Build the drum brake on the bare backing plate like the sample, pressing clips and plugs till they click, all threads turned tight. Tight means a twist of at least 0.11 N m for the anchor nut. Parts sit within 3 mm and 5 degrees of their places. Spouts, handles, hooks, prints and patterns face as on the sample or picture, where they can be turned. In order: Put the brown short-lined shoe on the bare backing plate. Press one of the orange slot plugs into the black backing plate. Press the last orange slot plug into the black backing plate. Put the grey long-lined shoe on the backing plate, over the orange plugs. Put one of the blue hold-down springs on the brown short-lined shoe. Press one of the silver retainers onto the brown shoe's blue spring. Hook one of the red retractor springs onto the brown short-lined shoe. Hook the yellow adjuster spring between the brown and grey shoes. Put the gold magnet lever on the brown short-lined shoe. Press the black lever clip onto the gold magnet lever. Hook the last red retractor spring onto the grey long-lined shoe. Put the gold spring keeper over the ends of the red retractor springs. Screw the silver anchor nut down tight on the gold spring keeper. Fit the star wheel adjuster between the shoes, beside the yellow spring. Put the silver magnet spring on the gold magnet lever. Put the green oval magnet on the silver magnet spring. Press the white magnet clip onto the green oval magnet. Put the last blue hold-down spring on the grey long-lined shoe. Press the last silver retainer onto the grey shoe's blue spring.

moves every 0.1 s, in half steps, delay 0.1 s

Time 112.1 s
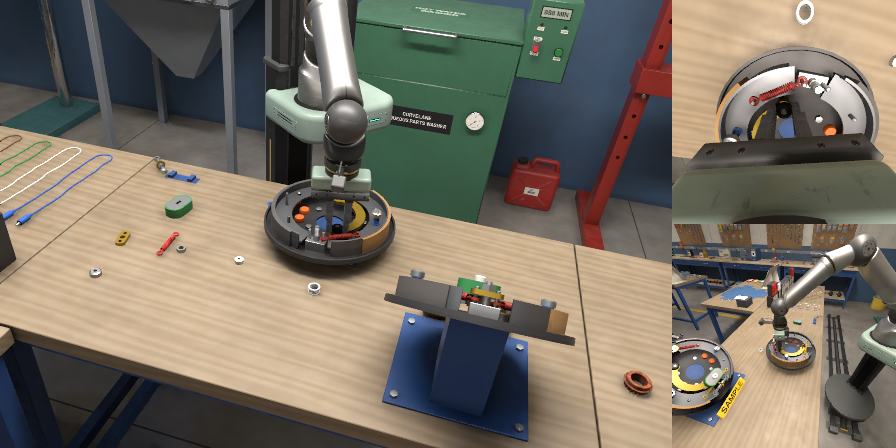C534 R513660483500600500400500501021e497552556

R501518502
R501508502
R501502502
R500496500e492500499
hold
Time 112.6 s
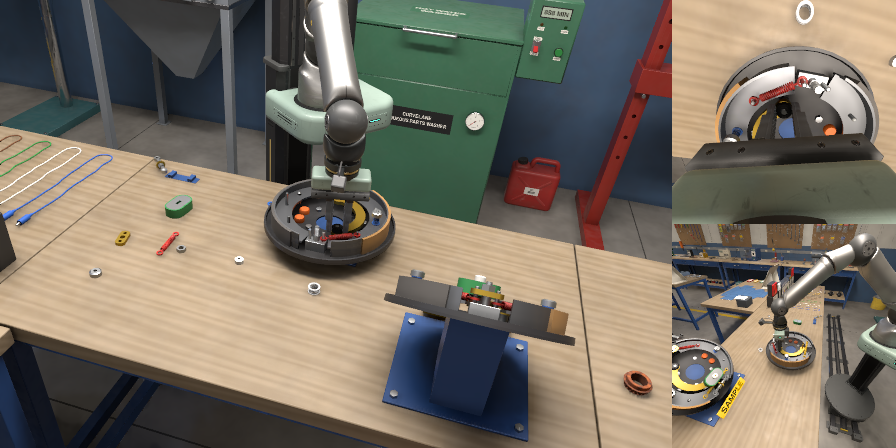C534 R513660483500600500400500501021e497552557

hold
hold
R501496502500500500510
R501496502500500500507
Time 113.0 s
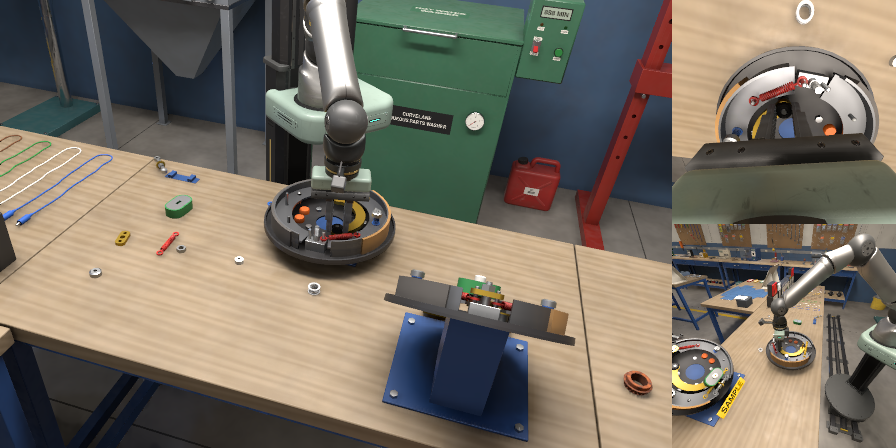C534 R513660483500600500400500501021e496552557

hold
hold
hold
hold
R496486501
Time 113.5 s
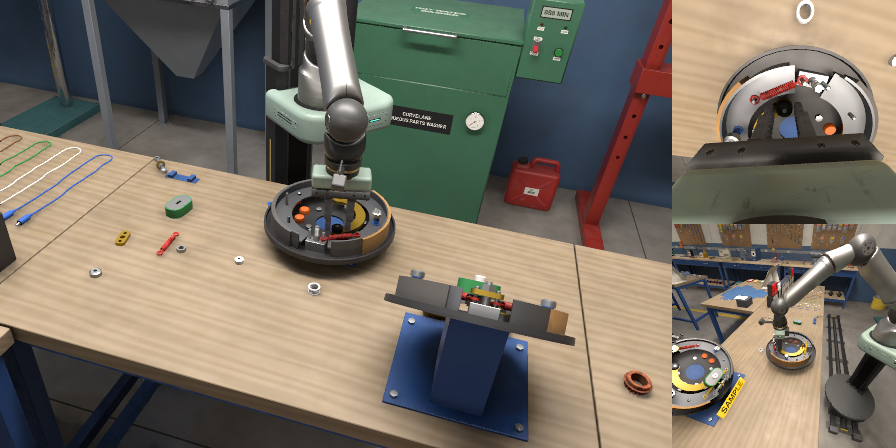C534 R513660483500600500400500501028e496552557

R487472500
R453476497500504500500
R418490494500506500503
R400498492500506500500
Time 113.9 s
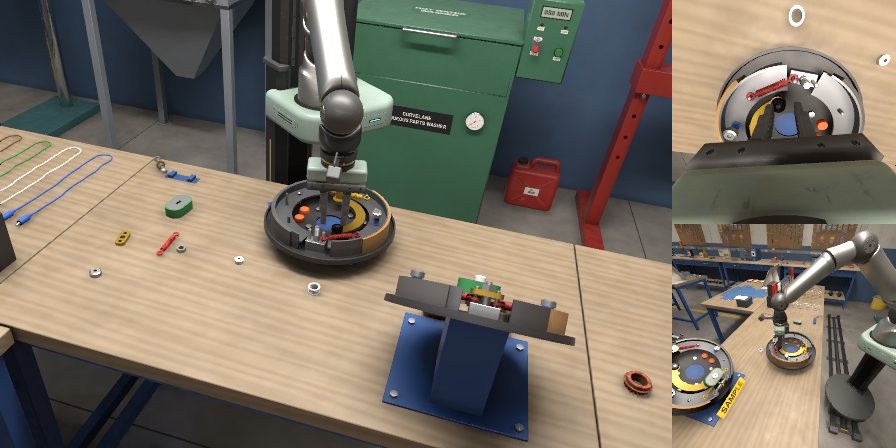C534 R508656483500600500400500502028e494550559

R398500493500508500500
R398500494500508500500
R398500493500508500500
R398500493500508500500
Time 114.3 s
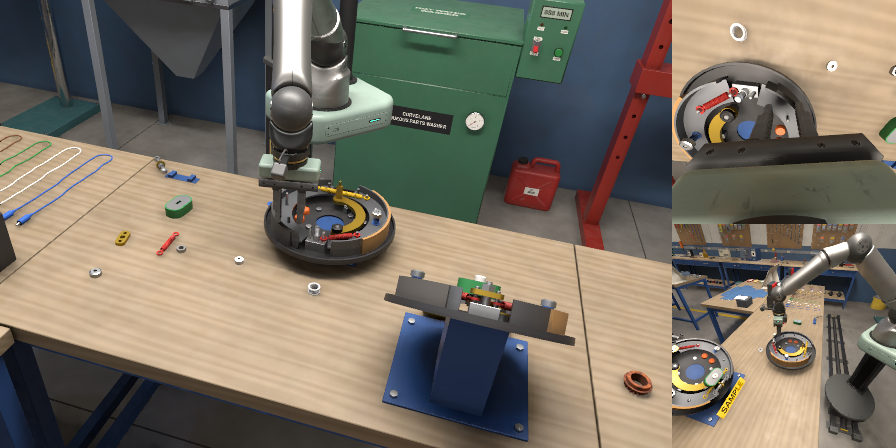C534 R486655481500600500400500508031e484551559

R398502493500506500500
R400500492500506500500
R400500492501508502500e452528499
R398500493501508502500
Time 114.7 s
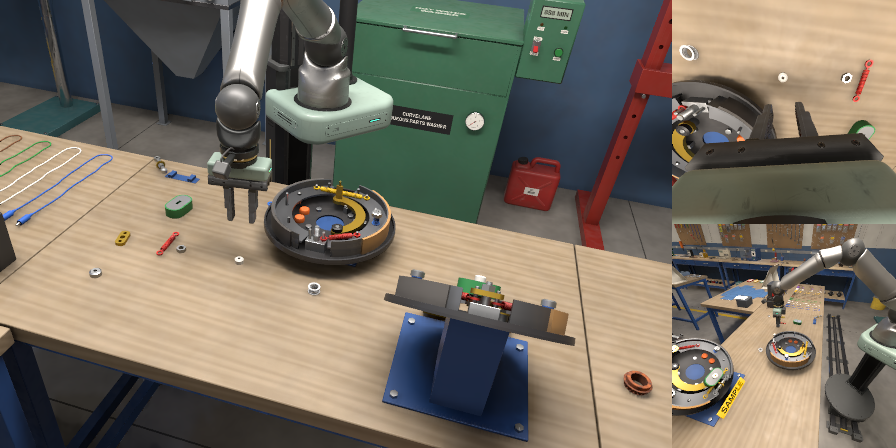C534 R463655479501600500401501513031e474555559

R398502493500508500500
R400504492498508501500
R402510493498506501500
R415528496500506500500
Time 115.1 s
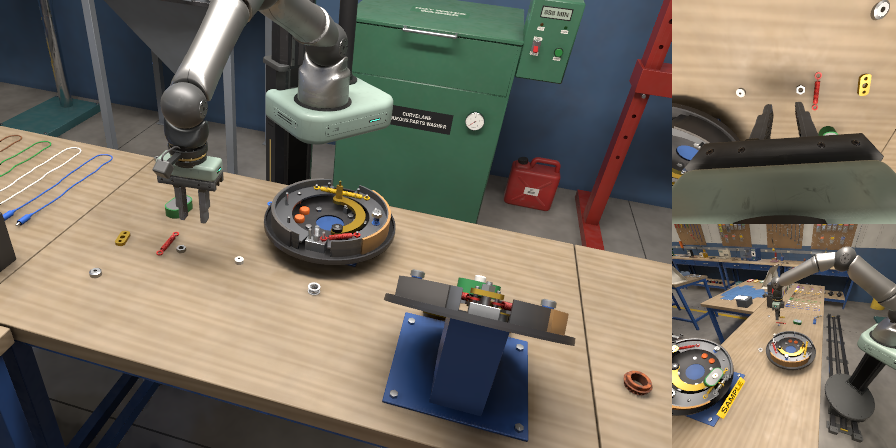C534 R440656478500600500402500520031e464563558

R432548496500506500500
R463558497
R487556500
R499540498
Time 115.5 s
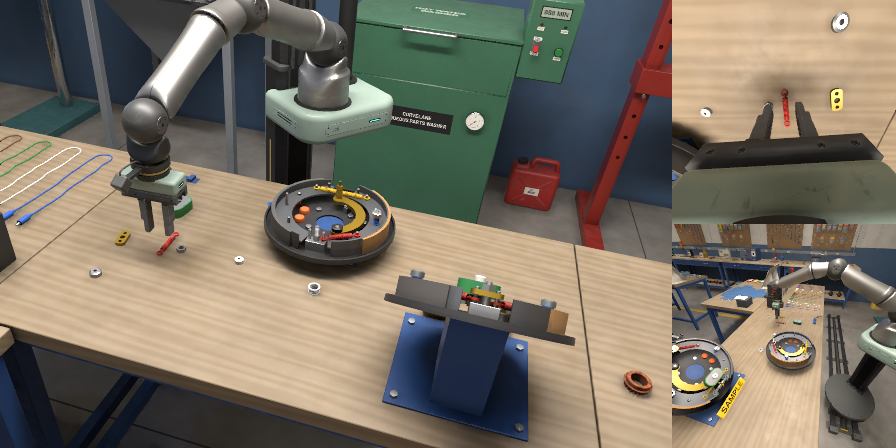C534 R425665477500600500403500523031e457575556

R502524499
R501512502
hold
hold
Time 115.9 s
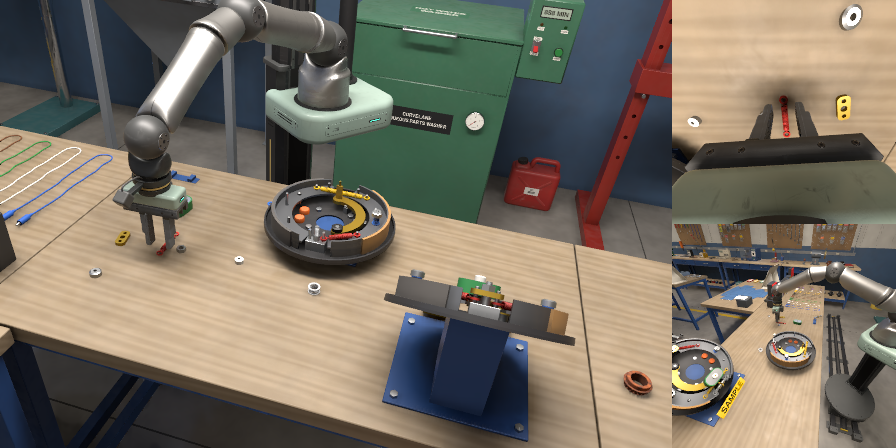C534 R425671477500600500403500523031e457578555

hold
hold
R500512500
R500524500
R500524500
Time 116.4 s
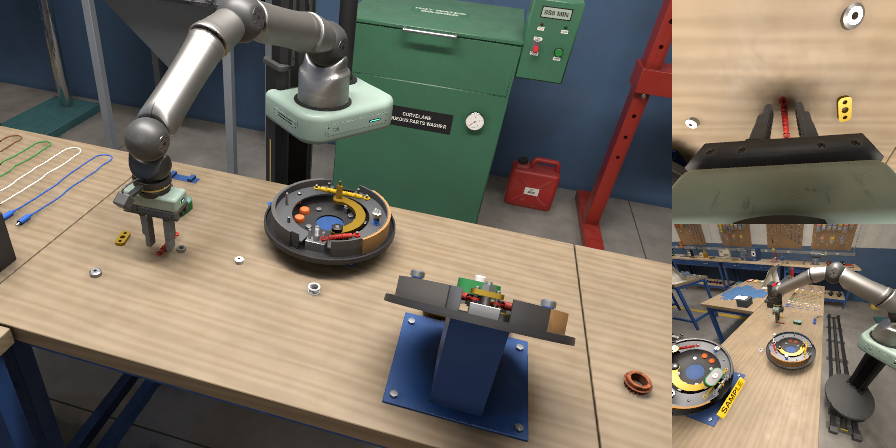C534 R425673477500600500403500523031e456578554

R500516500
hold
hold
R500500500500500500468
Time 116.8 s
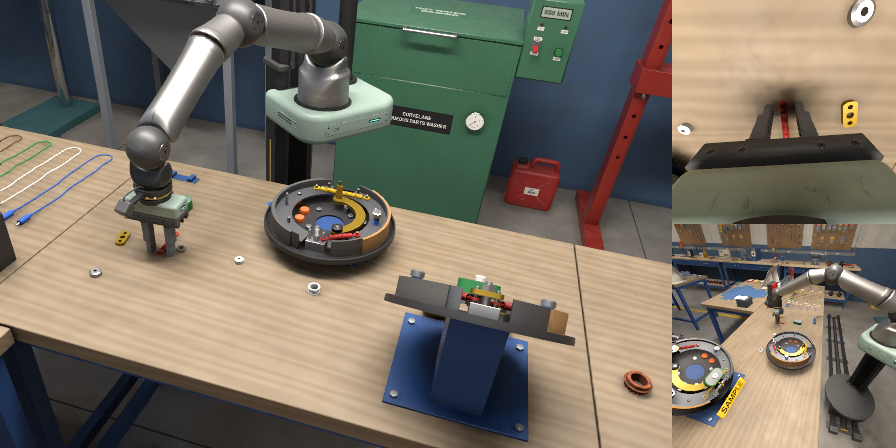C534 R425676477500600500403500523031e456580554

hold
hold
hold
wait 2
R500482500
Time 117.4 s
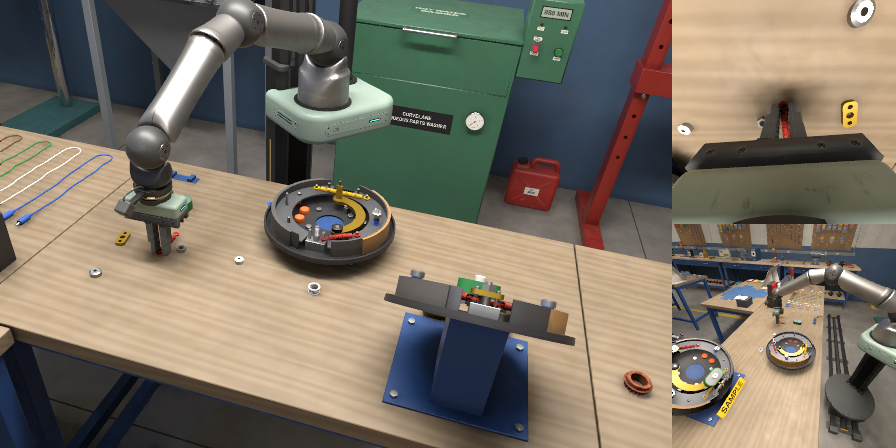C534 R425676477500600500403500523012e456581554

R504460499500498500500
R520432500500492500500
R542416499500486500500
R567424500500476500500
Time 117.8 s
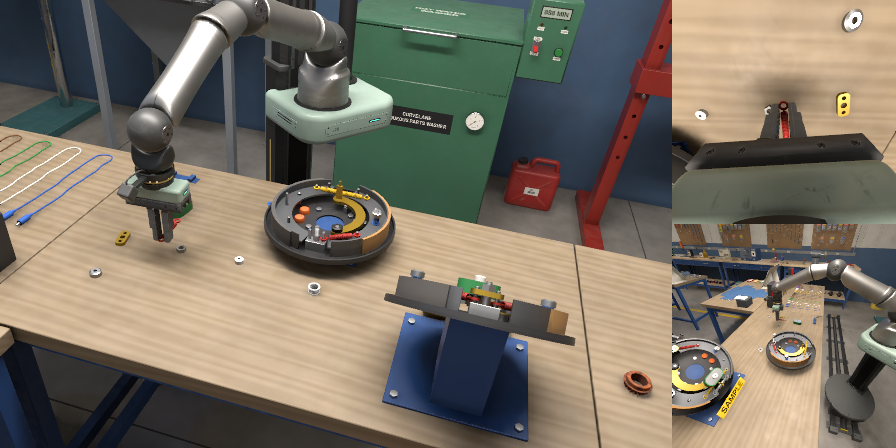C534 R428665477500600500402500519012e458575555

R586442498502468499500
R596460498502464499500e532454513
R602474499500462500500e533460511
R607486500500460500500e536468505
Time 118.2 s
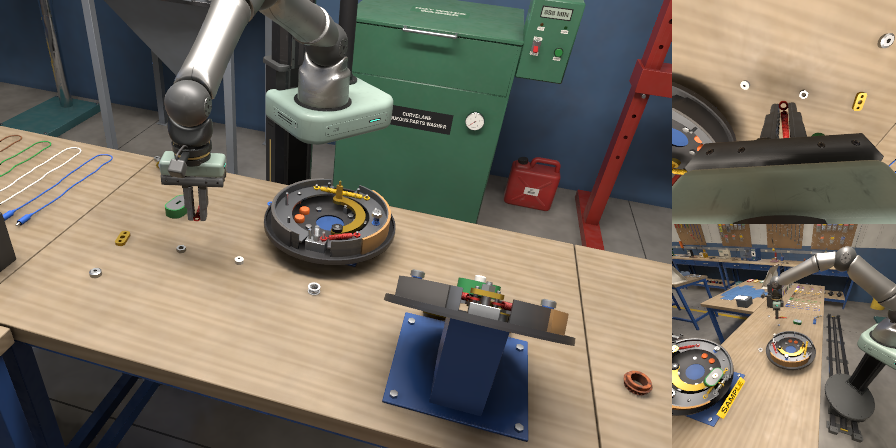C534 R448653477500600500400500494012e465562559

R609494499500460500500
R609498499500460500500
R606498499500460500500
R606500499502462499500
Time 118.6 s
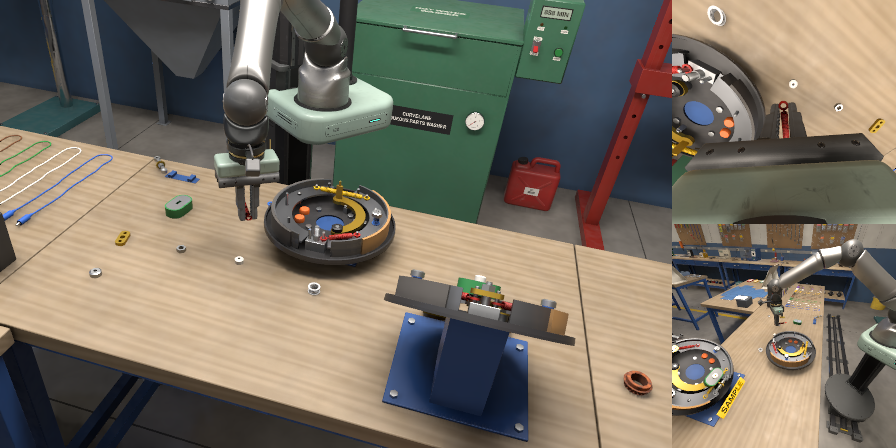C534 R472652477500600500407500463012e474556559

R600500498502464499500
R586500498500468500500
R567500500500474500500
R547500500500482500500
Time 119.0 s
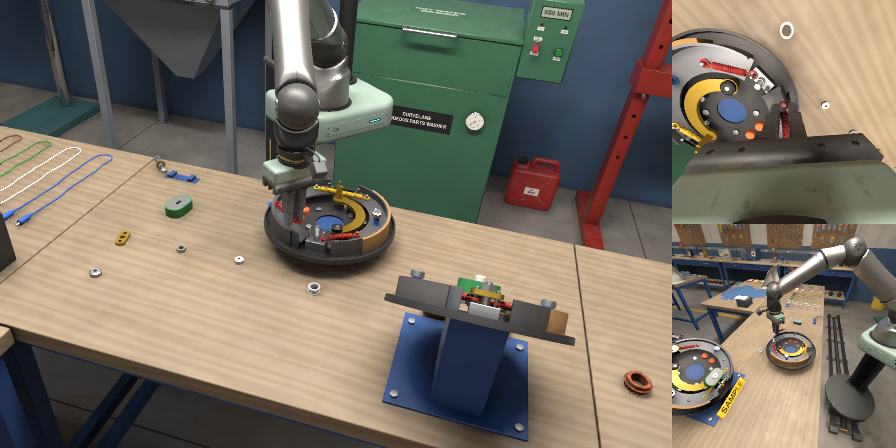C534 R493652476500600500420500440012e482554558

R527500500500490500500
R513500500
hold
hold
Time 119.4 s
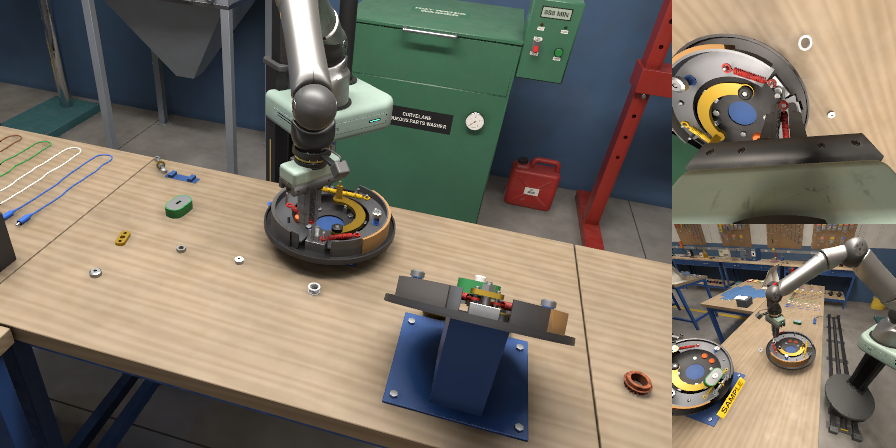C534 R498652476500600500424500435012e485554557

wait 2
R499508498500498500500
R497514500500496500500
R498516501
R500516500
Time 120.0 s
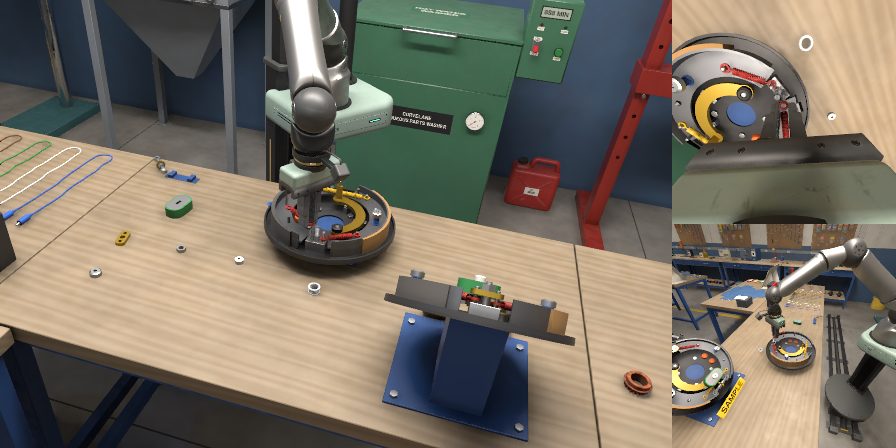C534 R498653476500600500425500434012e484555556

R502514499
R500514500
R500520500
R500530500
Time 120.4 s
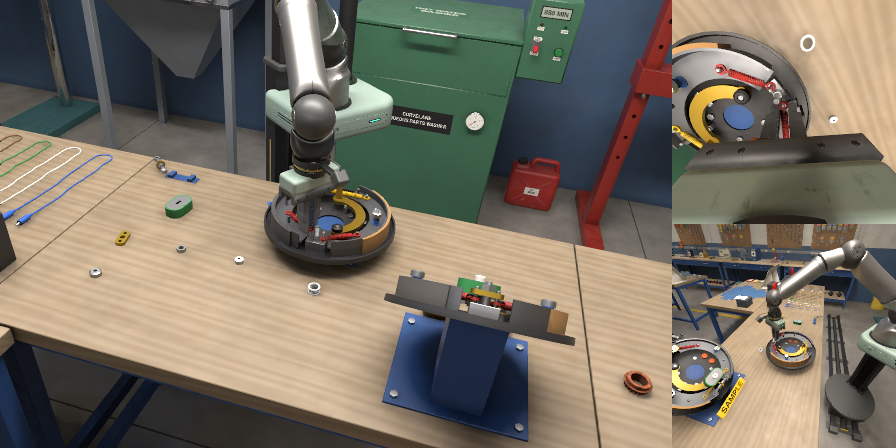C534 R498656476500600500425500434012e484556556

R498536501
R498524501e492512493
R498520501
R498526501
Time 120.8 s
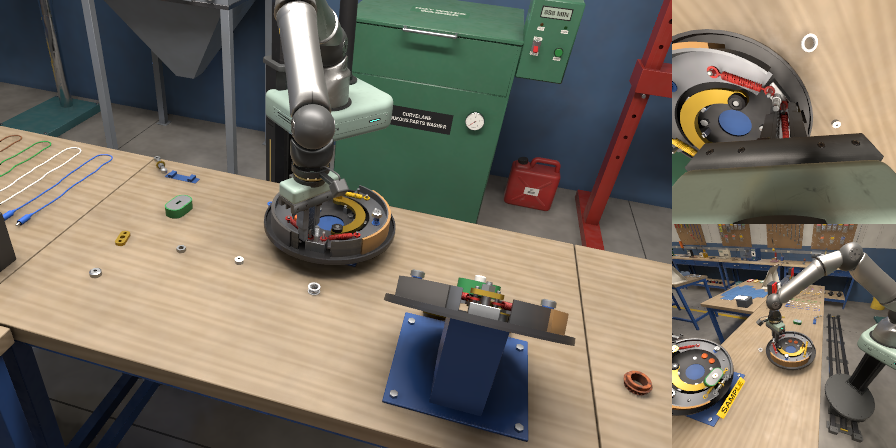C534 R498661476500600500425500434012e484558554

hold
R498528501
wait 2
R498520501
R498510501
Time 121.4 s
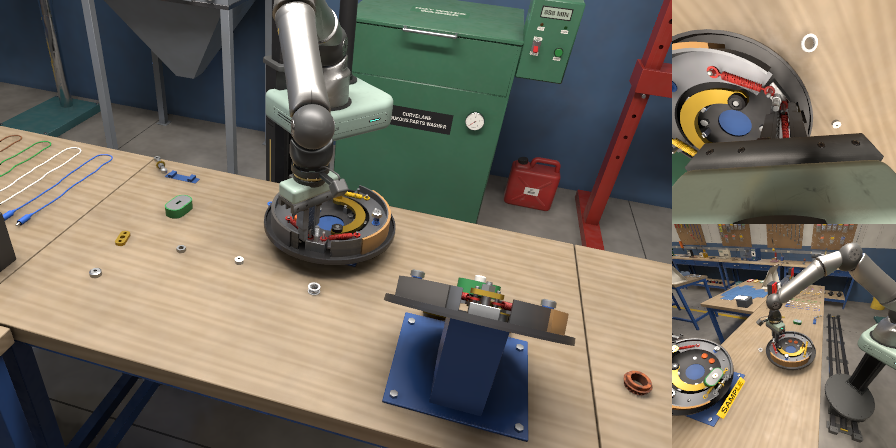C534 R498661476500600500425500434012e483559554

R498504501
R498498501
hold
hold
R501498502500500500510
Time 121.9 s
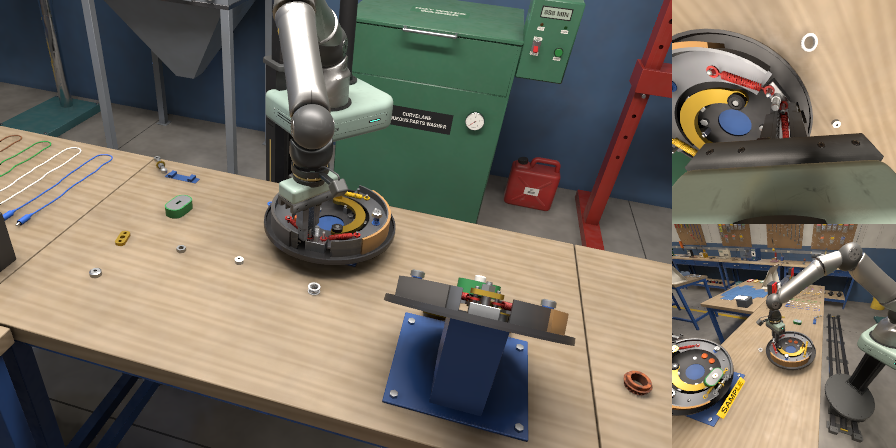C534 R498661476500600500425500434012e483558554

R500498500500500500505
R500498500
hold
hold
